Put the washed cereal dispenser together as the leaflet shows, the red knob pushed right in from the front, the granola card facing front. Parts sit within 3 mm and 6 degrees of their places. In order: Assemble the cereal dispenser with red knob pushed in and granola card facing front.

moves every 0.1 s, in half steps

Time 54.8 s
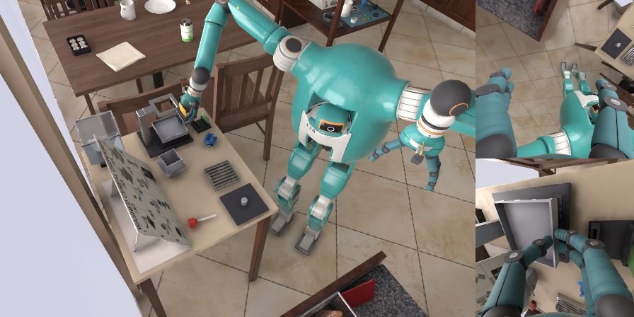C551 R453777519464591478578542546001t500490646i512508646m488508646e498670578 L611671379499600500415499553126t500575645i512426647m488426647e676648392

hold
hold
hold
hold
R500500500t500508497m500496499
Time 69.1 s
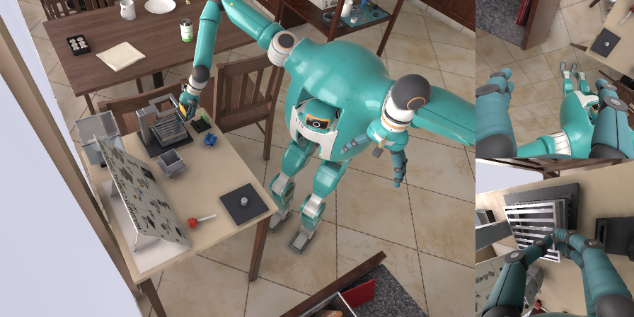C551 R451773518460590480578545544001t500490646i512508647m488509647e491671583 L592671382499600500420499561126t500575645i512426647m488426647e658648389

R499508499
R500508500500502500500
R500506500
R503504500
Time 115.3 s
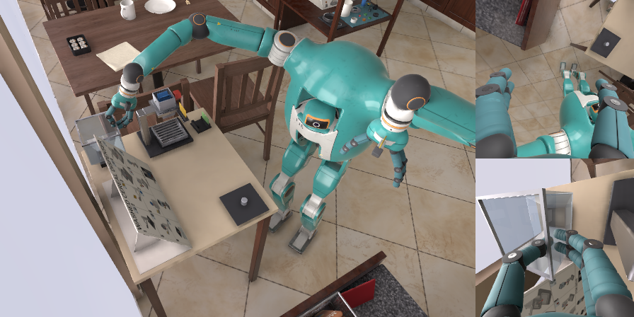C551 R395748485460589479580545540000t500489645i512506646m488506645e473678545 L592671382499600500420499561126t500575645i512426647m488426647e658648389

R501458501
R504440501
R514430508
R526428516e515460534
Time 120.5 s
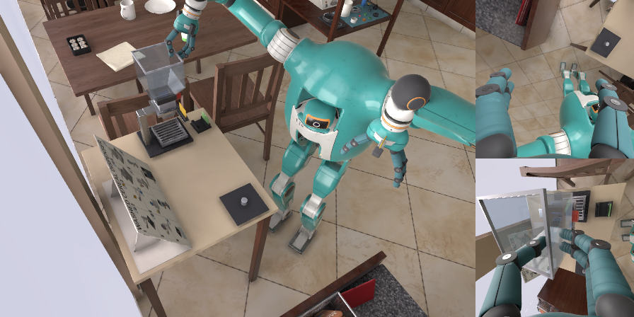C551 R454691520461589477577545545017t500481645i512516646m488515646e501673594 L592671382499600500420499561126t500575645i512426647m488426647e658648389

R500488500m500504501
R501478499t500496500i500506500m500506500
R500462500t500492500i500509500m500509500
R501450499500498500500m500508500
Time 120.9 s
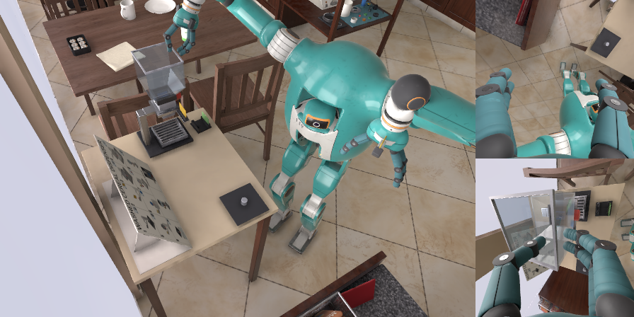C551 R454685520461589477577545545030t500476645i512523646m488522646e500672593 L592671382499600500420499561126t500575645i512426647m488426647e658648389

R510458487501494501500
R521476473504492501500
R536490448507484504500
R549500428511476505500
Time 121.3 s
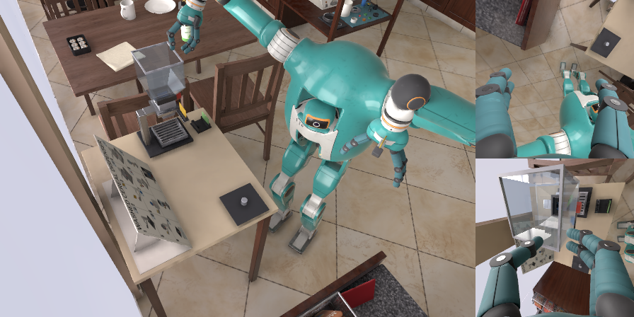C551 R460680512461589477571545554036t500473645i512526646m488526647e496668588 L592671382499600500420499561126t500575645i512426647m488426647e658648389

R559514415513472507500
R562528412513470507500
R558552417513468507500
R552570425513468507500
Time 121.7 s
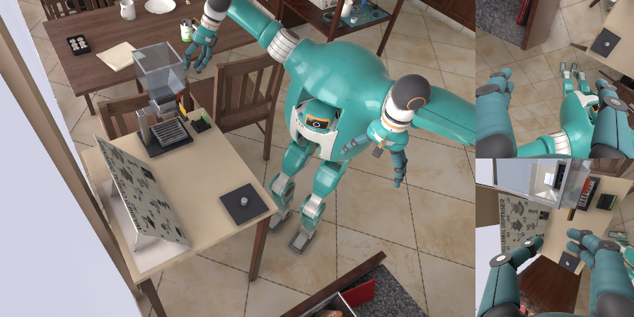C551 R472688494461589478555542573036t500473645i512526646m488526647e490662578 L592671382499600500420499561126t500575645i512426647m488426647e658648389

R551582427513468507500
R549584428513466507500e475484445
R549586428513466507500e473482433
R549584428513468507500e470484419
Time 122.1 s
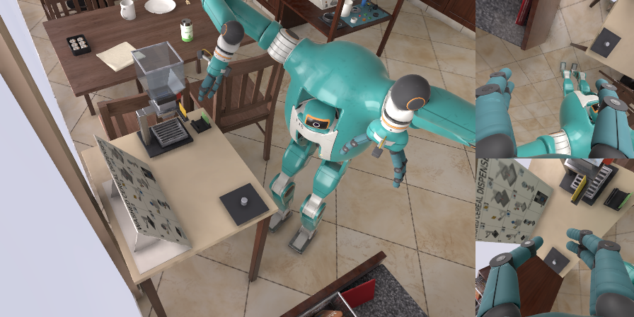C551 R483706479462590478533536587036t500473645i512526646m488526647e484659565 L592671382499600500420499561126t500575645i512426647m488426647e657648389

R549586428513468507500e468490406
R549586428513468507500e471496394
R551588430513468507500
R552588428513466507500
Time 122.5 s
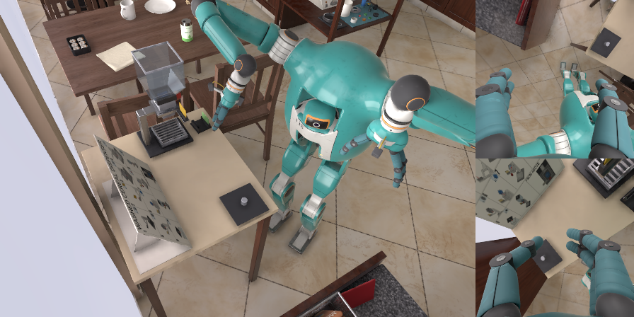C551 R494725464462590478509527596036t500473645i512526646m488526647e478658542 L592672382500600500420500561126t500575645i512426647m488426647e657648389

R551584427513466507500
R548584430513468507500
R550586431513468507500e507534380
R551586430511468508500e516540382
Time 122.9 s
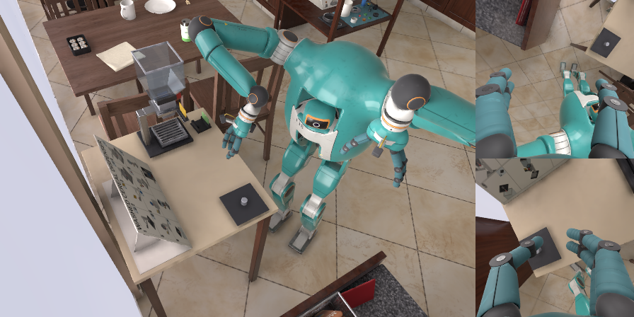C551 R504744448463590478484517597036t500473645i512526646m488526647e478664515 L592671382499600500420499561126t500575645i512426647m488426647e658648389

R551586427511466508500e526546386
R549586428513468507500e532552395
R548582430513468507500e538552403
R548582433511468505500e542554413
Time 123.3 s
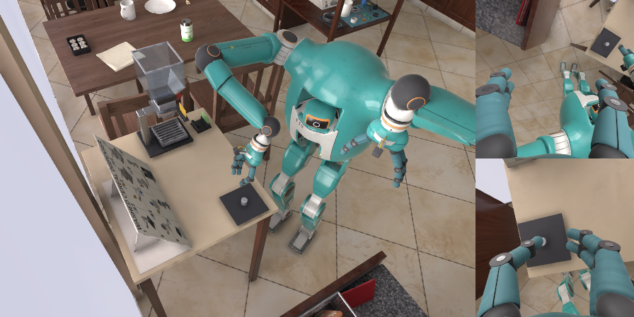C551 R515762433463590478461506592036t500473645i512526646m488526647e485675491 L592672382500600500420500561126t500575645i512426647m488426647e658648389

R541570443510472507500
R533554454507478504500
R521536473504488501500
R508514489501494501500
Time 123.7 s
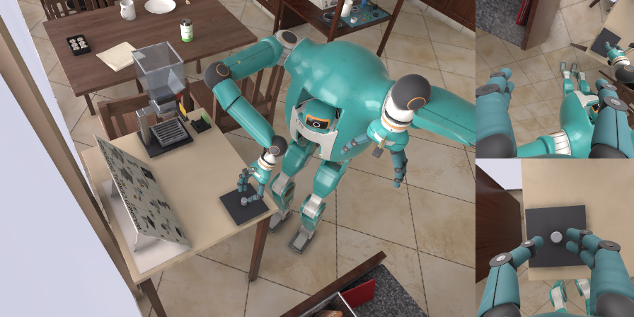C551 R521772424463590478449500586036t500473645i512526646m488526647e492684480 L592671382499600500420499561126t500575645i512426647m488426647e658648389

R503504497
hold
hold
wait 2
R497508500
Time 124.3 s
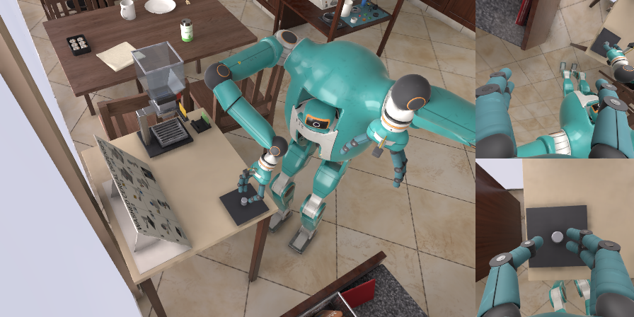C551 R521772424463590478448500586036t500473645i512526646m488526647e493684479 L592671382499600500420499561126t500575645i512426647m488426647e658648389

R496520499
R494530500500500497500
R494534500
R497534500
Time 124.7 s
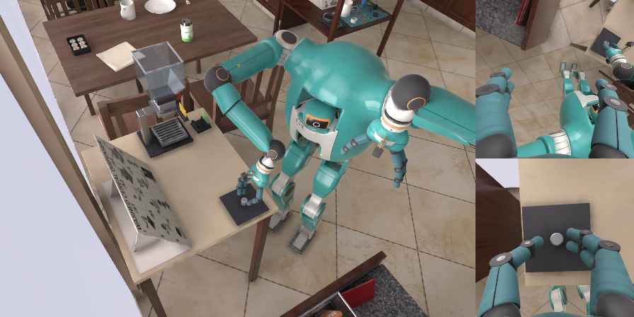C551 R520778424464591478449501586036t500473645i512526646m488526647e492688479 L592671382499600500420499561126t500575645i512426647m488426647e658648389

R500530500t500503500i500497500m500496500
R500520500t500504500i500496500m500495500
R500514500t500504500m500495500
R500508500t500504500i500496500m500495500
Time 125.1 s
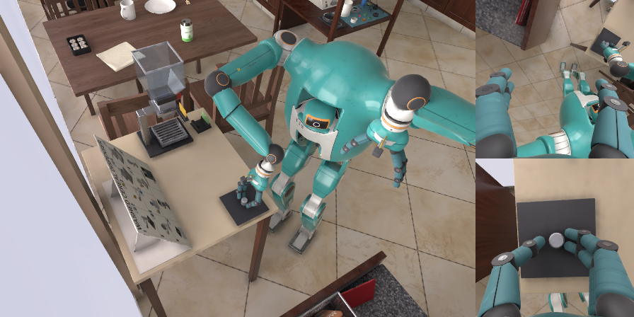C551 R520783424464591478448501586029t500476645i512523646m488522647e493691479 L592671382499600500420499561126t500575645i512426647m488426647e658648389

Rt500504500i500496500m500495500
Rt500504500i500496500m500495500
Rt500504500i500496500m500495500
Rt500504500i500496500m500495500
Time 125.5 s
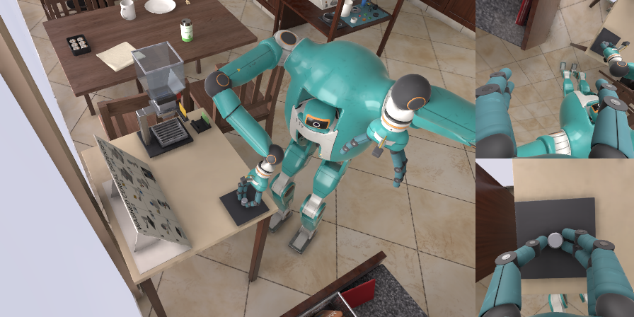C551 R520783424464591478448501586020t500481645i512519646m488517647e493692479 L592671382499600500420499561126t500575645i512426647m488426647e658648389

Rt500499501i500496501m500499500
Rt500499500i500496500
Rt500504499i500499499m500496499
Rt500510497i500496498m500493498
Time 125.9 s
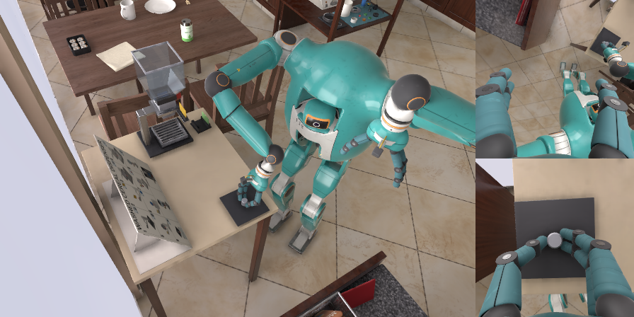C551 R520783424464591478448501586018t500481646i512516646m488516647e493692479 L592671382499600500420499561126t500575645i512426647m488426647e658648389

Rt500514495i500493497m500490496
R500498500i500492497m500490496
R500490500t500513495i500491497m500489496
R500476500t500509497i500494498m500492498
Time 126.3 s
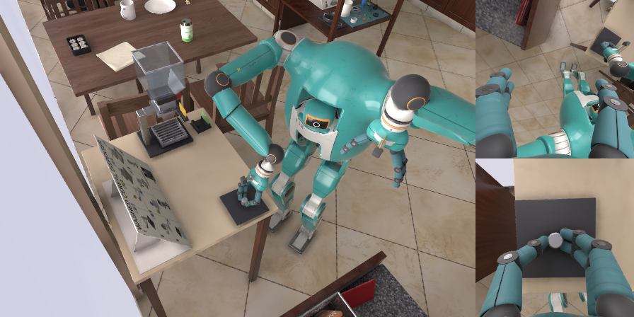C551 R520782424464591478448501586015t500483645i512516646m488515647e493691479 L592671382499600500420499561126t500575645i512426647m488426647e658648389

R496458504
R492442509e488454516
R481430520t500510496i500493498m500491497e479442530
R468422533t500512495i500492497m500490496e471438547
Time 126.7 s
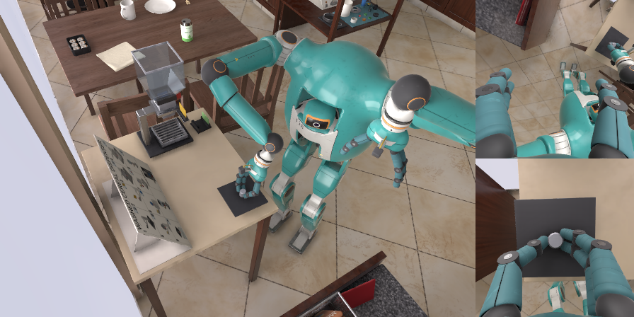C551 R517769427464591478448501586016t500483645i512516646m488515647e490682482 L592671382499600500420499561126t500575645i512426647m488426647e658648389

R457408545t500513495i500491497m500489496e466430567
R454400550e468428580
R453396552e471428588
R453396552e478434592
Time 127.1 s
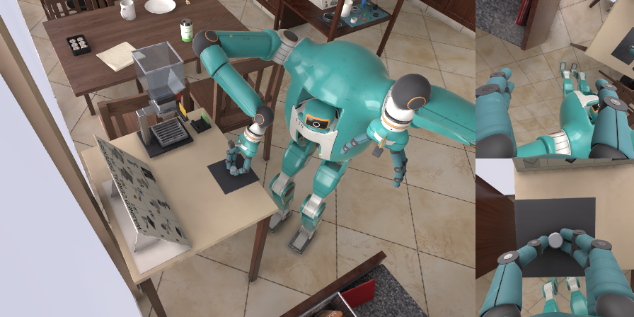C551 R507748438464591477448501586015t500483645i512516646m488515647e483667499 L592671382499600500420499561126t500575645i512426647m488426647e658648389

R452396550e484438598
R452394550
R453396552
R453396552
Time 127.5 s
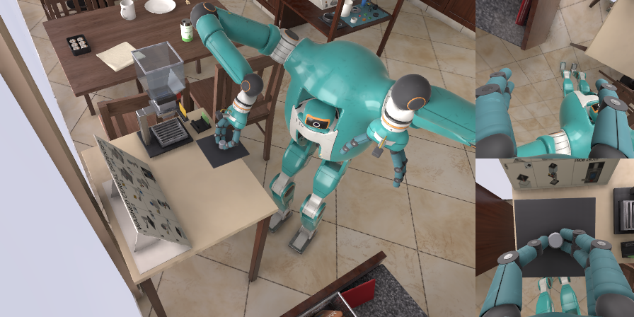C551 R497725449464591477448501585015t500483645i512516646m488515647e480656521 L592671382499600500420499561126t500575645i512426647m488426647e658648389

R452394550
R453396549
R452396550501502501500
R452396550e516484573
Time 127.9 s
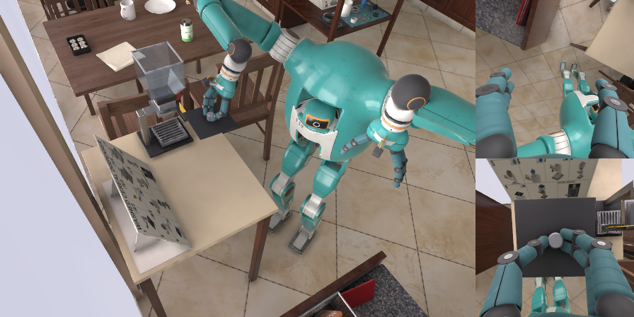C551 R487703460464591478449501586015t500483645i512516646m488515647e481652541 L592671382499600500420499561126t500575645i512426647m488426647e658648389

R453396552e518486562
R453394552e517490555
R453402552e512498542
R450400552e513496538
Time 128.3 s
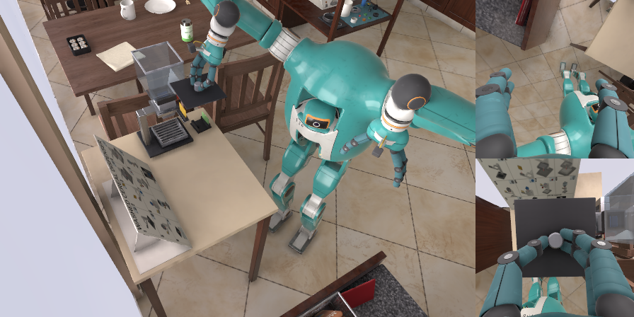C551 R477681471464590478449501586015t500483645i512516646m488515647e485650553 L592671382499600500420499561126t500575645i512426647m488426647e658648389

R446424559e511504538
R439442566e508512541
R428470578e508524552
R418490585e511530561
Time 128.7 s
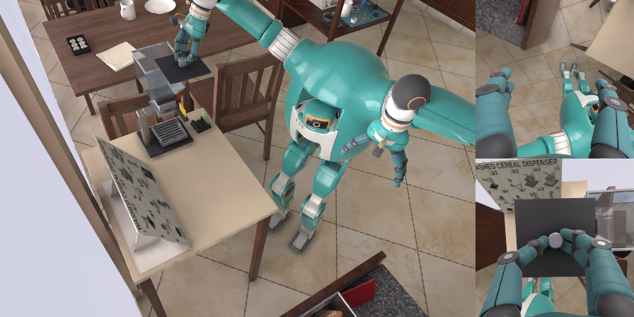C551 R463671486464591478449500586015t500483645i512516646m488515647e486652563 L592671382499600500420499561126t500575645i512426647m488426647e658648389

R414500589
R417500589
R421502585
R431504575
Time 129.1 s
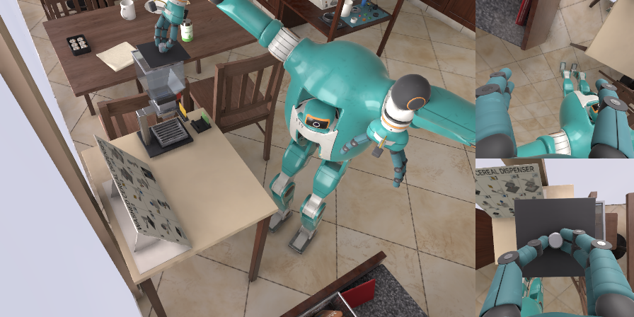C551 R445671505464590478449501586015t500483645i512516646m488515647e489659574 L592671382499600500420499561126t500575645i512426647m488426647e658648389

R452514553
R471522530
R489522512
R497516503
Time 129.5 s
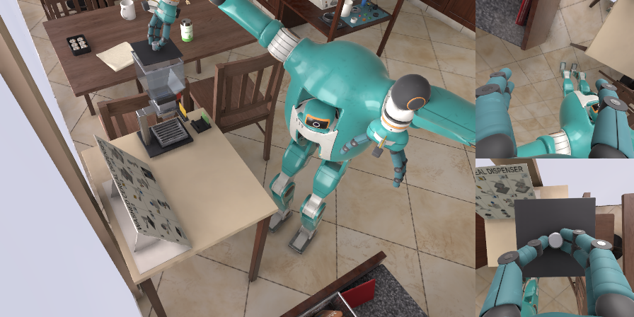C551 R440675510463590478449500586015t500483645i512516646m488515647e490663578 L592671382499600500420499561126t500575645i512426647m488426647e658648389

hold
hold
R501500499
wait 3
R500500500
R499502501501500499500
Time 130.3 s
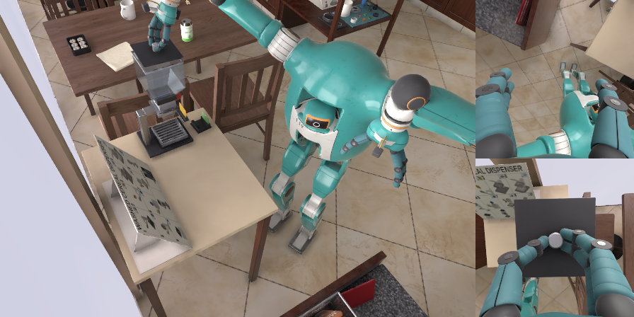C551 R440676510463590478449500586015t500483645i512516646m488515647e490663579 L592671382499600500420499561126t500575645i512426647m488426647e658648389

R499504501503498497500
R499508501504496499500
R499510501504498499500
R499510501503498497500
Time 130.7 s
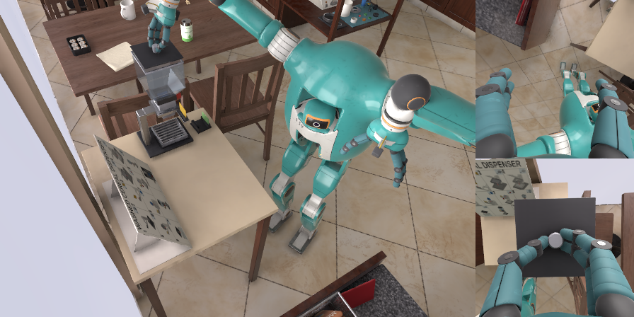C551 R439678511465591480447499585015t500483645i512516646m488515647e490663578 L592671382499600500420499561126t500575645i512426647m488426647e658648389

R499510501
R499510501
R500510500
R500510500
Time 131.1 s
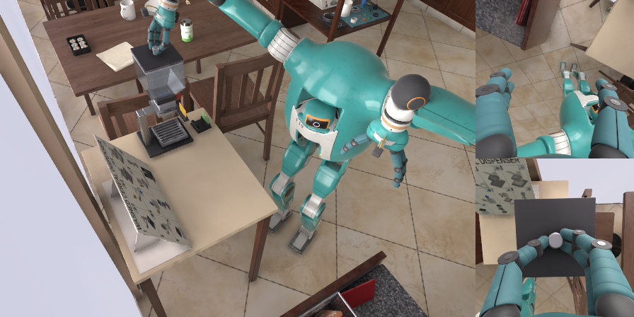C551 R439680511466592480447499585015t500483645i512516646m488515647e490663579 L592671382499600500420499561126t500575645i512426647m488426647e658648389

R501508501
R501506501
R500504500
hold
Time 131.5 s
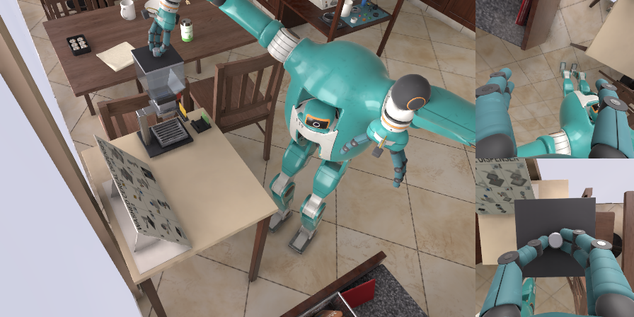C551 R439681511466592480447499585015t500483645i512516646m488515647e491664579 L592671382499600500420499561126t500575645i512426647m488426647e658648389

hold
R500500500t500506498i500495498m500494498
R500498500t500499500i500499500m500499500
Rt500499500i500502500m500502500
R500496500t500498500i500503500m500503500
Rt500497500i500504500m500504500
R500494500t500492500i500508500m500509500
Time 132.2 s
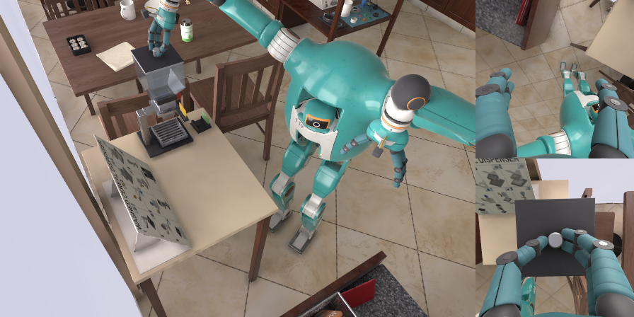C551 R439681511466592480447499585021t500480646i512519646m488518647e491664579 L592671382499600500420499561126t500575645i512426647m488426647e658648389

R500488500t500488500i500511500m500513500
R500478500t500498500i500502500m500503499
R503468503t500493500i500507500m500507499
R506460508499500501500t500489500i500511500m500511500
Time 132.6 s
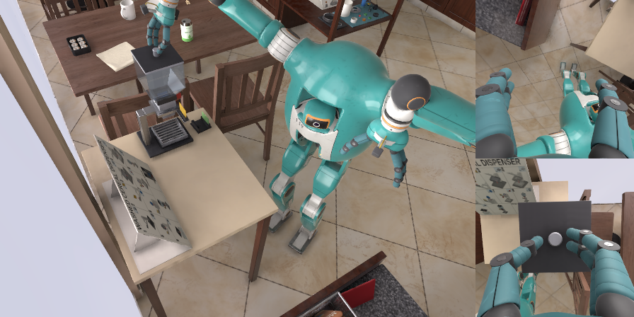C551 R439676511466592480447499585037t500472646i512526647m488526647e490662578 L592671382499600500420499561126t500575645i512426647m488426647e658648389

R517470525497500506500i500512500
R531482546495500511500m500508500
R541488564492500514500
R548490574490500516500e538550561
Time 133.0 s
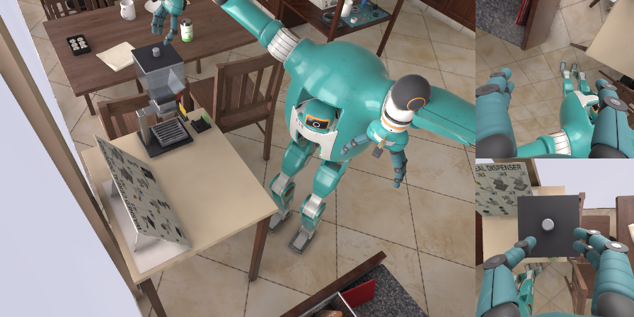C551 R445671520459588476447498585059t500461646i512537647m488538647e494667586 L592671382499600500420499561126t500575645i512426647m488426647e658648389

R548492574490500516500e538558556
R542492566490500513500e538550547
R529494545495500509500e530528532
R517496525499500504500e520512519
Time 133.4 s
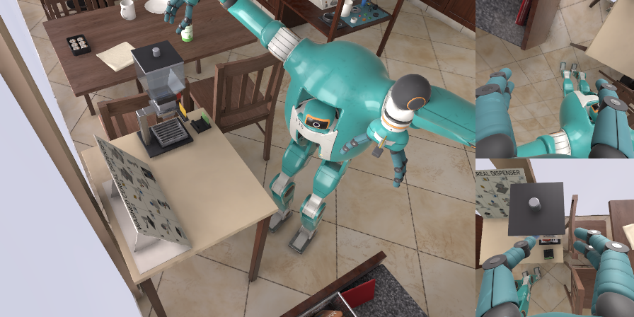C551 R453669533450582471447498585060t500461646i512538646m488538647e502677596 L592671382499600500420499561126t500575645i512426647m488426647e658648389

R507500510
hold
hold
hold
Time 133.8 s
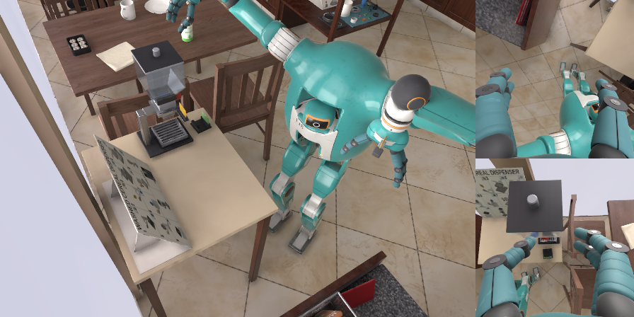C551 R454669535450582471447498585060t500461646i512538646m488538647e503677597 L592671382499600500420499561126t500575645i512426647m488426647e658648389

hold
hold
hold
hold
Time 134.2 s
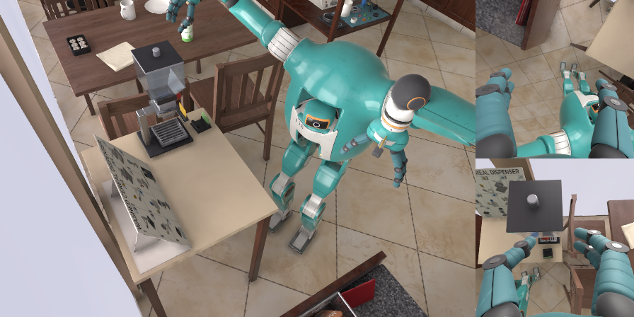C551 R454669535450582471447498585060t500461646i512538646m488538647e503677597 L592671382499600500420499561126t500575645i512426647m488426647e658648389

hold
hold
hold
hold
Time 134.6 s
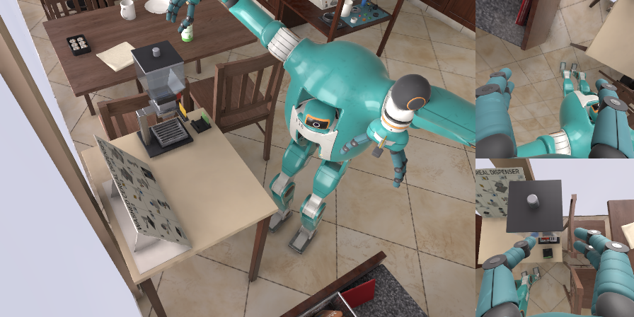C551 R454669535450582471447498585060t500461646i512538646m488538647e503677597 L592671382499600500420499561126t500575645i512426647m488426647e658648389

done
